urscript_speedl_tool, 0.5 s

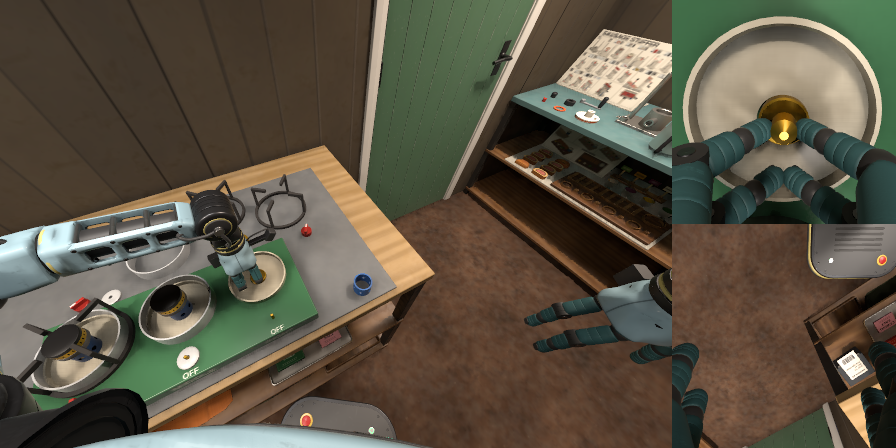R 371 392 104, 0 100 -1, -99 0 11, 112, tips 19 -66 131, 19 66 131, -19 66 131, -19 -66 131. L -210 542 283, 0 100 0, 52 -1 -86, 13, tips 19 14 131, 19 -15 131, -19 -7 128, -19 7 128. Base. Camera 612, 0 77 64, 100 0 0

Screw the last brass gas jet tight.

speedl(in_tool([0.000, 0.000, 0.000, 0.00, 0.00, 0.00]), a=5) # right
rq_move(0) # right
set_thumb([0.000, 0.000, 0.000]) # right
set_index([0.000, 0.000, 0.000]) # right
set_middle([0.000, 0.000, 0.000]) # right
set_ring([0.000, 0.000, 0.000]) # right
speedl(in_tool([0.015, -0.030, 0.001, 0.00, 0.01, 1.88]), a=5) # left
rq_move(255) # left
set_thumb([0.000, 0.008, 0.002]) # left
set_index([0.000, -0.007, 0.003]) # left
set_middle([0.000, -0.008, 0.003]) # left
set_ring([0.000, 0.008, 0.003]) # left
set_base([0.000, 0.000, 0.000])
